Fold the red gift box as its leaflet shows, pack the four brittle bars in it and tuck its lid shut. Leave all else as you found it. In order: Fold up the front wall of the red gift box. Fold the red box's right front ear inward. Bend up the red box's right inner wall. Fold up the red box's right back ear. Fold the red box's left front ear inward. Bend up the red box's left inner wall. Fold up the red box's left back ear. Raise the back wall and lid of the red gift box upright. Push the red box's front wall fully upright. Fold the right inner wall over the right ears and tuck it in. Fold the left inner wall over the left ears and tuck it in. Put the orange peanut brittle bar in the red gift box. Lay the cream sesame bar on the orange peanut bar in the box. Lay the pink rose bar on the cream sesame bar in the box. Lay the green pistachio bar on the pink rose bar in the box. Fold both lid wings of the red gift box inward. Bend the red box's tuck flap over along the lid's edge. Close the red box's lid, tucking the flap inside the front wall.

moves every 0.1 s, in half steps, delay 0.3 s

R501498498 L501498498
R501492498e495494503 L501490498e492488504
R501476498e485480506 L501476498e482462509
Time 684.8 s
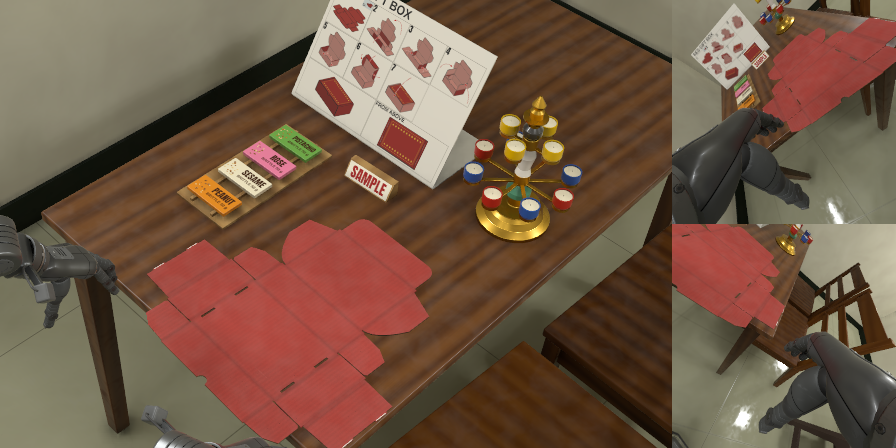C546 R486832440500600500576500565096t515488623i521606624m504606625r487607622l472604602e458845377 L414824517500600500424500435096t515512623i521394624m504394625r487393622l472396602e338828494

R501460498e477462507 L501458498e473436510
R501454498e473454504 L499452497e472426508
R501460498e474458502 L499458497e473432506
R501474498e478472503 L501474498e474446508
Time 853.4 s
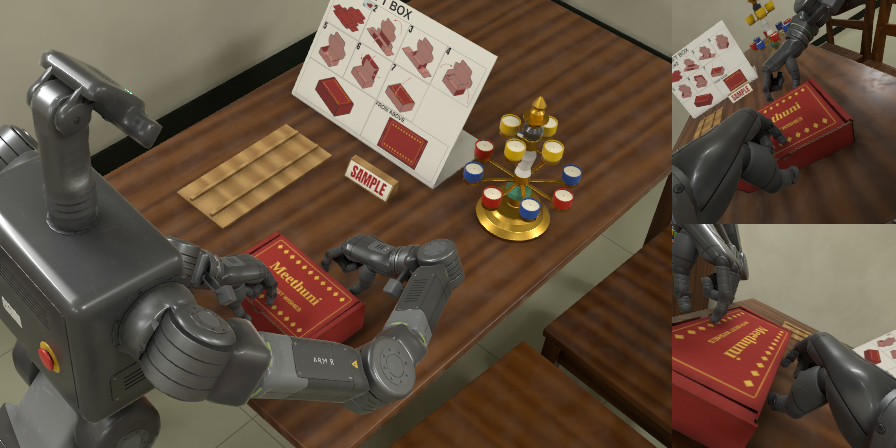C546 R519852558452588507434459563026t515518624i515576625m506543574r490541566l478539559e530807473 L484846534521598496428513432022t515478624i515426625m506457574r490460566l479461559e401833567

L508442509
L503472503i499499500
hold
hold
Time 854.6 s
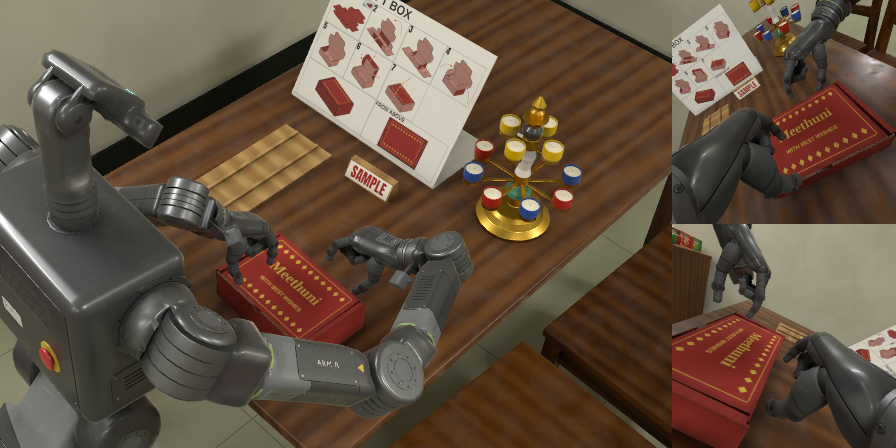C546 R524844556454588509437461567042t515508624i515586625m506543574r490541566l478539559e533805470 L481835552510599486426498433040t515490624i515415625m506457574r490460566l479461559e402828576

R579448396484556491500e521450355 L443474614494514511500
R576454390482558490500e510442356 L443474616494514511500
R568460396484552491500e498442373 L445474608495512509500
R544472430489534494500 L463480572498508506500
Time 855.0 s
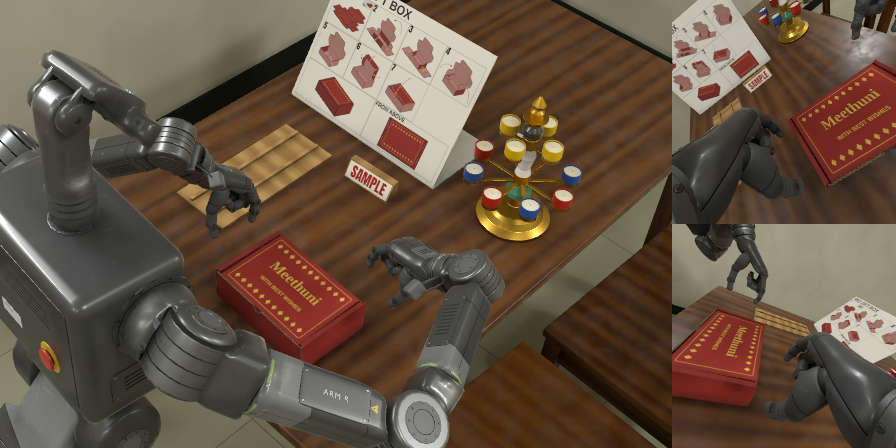C546 R540833539463592515460469586045t515506624i515588625m506543574r490541566l478539559e540801446 L470831574500598482421489440045t515494624i515412625m506457574r490460566l479461559e386818588

R518486472 L484492528
R501498498500502500500
R501500503
hold
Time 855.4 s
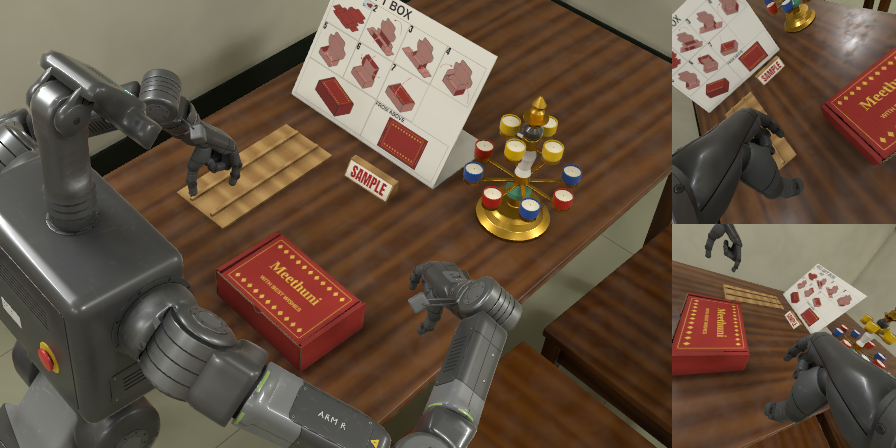C546 R552826522473595517486479597045t515505624i515588625m506543574r490541566l478539559e541790421 L461826592493598479418483446045t515494624i515412625m506457574r490460566l479461559e372806595

hold
hold
hold
hold
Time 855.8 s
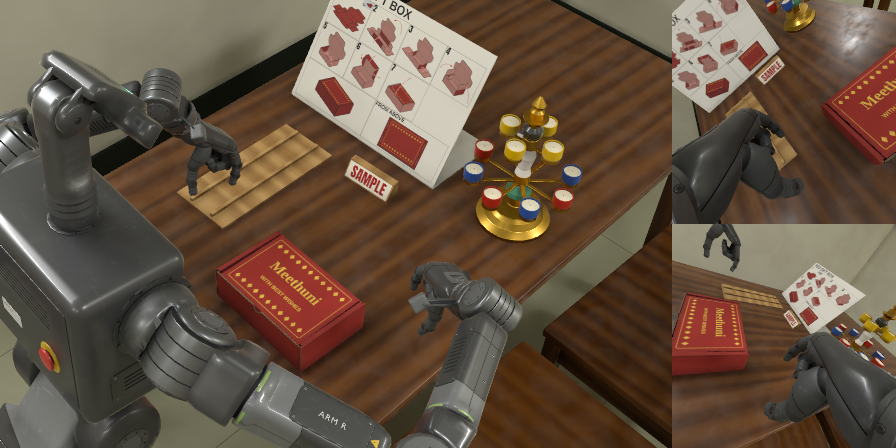C546 R552826523473595517486479597045t515505624i515588625m506543574r490541566l478539559e541790421 L461827592493598479418483446045t515494624i515412625m506457574r490460566l479461559e372806595

hold
hold
hold
hold
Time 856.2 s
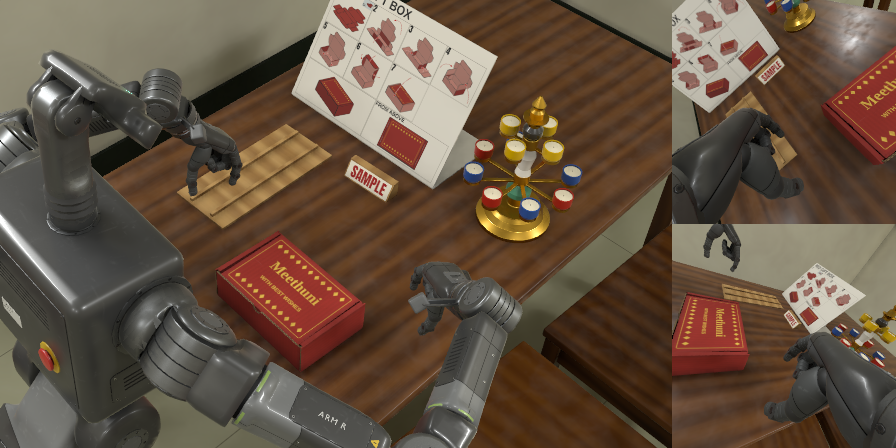C546 R552826523473595517486479597045t515505624i515588625m506543574r490541566l478539559e541790421 L461827592493598479418483446045t515494624i515412625m506457574r490460566l479461559e372806595

hold
hold
hold
hold
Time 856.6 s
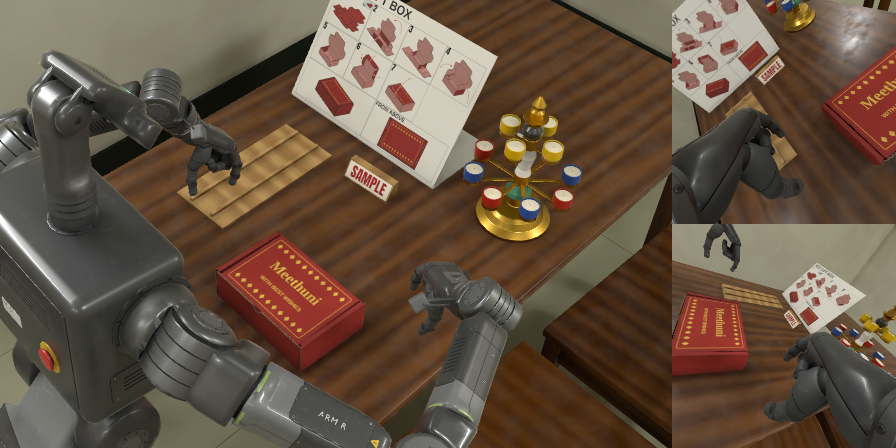C546 R552826523473595517486479597045t515505624i515588625m506543574r490541566l478539559e541790421 L461827592493598479418483446045t515494624i515412625m506457574r490460566l479461559e372806595

done
